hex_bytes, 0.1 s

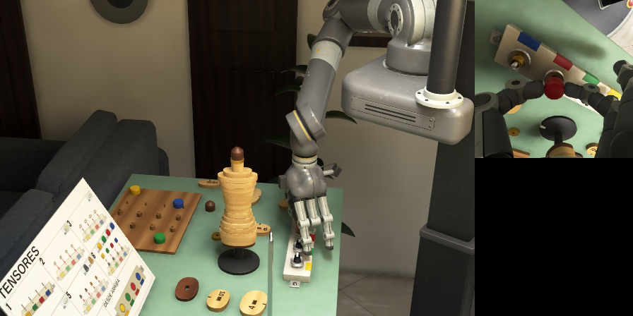R 152 924 1440, 0 100 0, 33 0 -94, 25, tips 0 -25 157, 30 94 176, 0 23 160, -30 98 175. Base. Camera 981, -1 45 89, 100 1 0

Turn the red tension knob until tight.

8017FE80B7FD8015E2D5D8007E680180080080080081C801800800800800800800
